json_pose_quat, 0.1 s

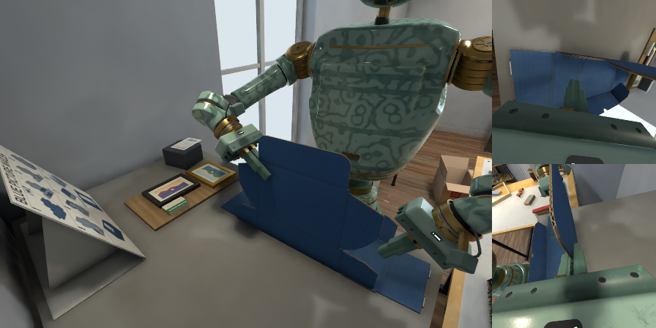R 524 -78 192, 3 82 -58, 100 -3 1, 3. L 480 183 71, 8 -58 -81, -7 -81 58, 0. Base. Camera 915 194 474, -67 -57 -48, -62 78 -5
{"right": {"position": [0.524, -0.078, 0.192], "rotation": [0.318, -0.637, -0.619, -0.332], "gripper": 0.003}, "left": {"position": [0.480, 0.183, 0.071], "rotation": [0.304, 0.951, -0.023, 0.048], "gripper": 0.000}, "base": [0.000, 0.000, 0.000]}

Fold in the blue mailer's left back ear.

{"right": {"position": [0.524, -0.078, 0.188], "rotation": [0.321, -0.638, -0.617, -0.329], "gripper": 0.000}, "left": {"position": [0.494, 0.207, 0.060], "rotation": [0.375, 0.926, -0.021, 0.025]}}
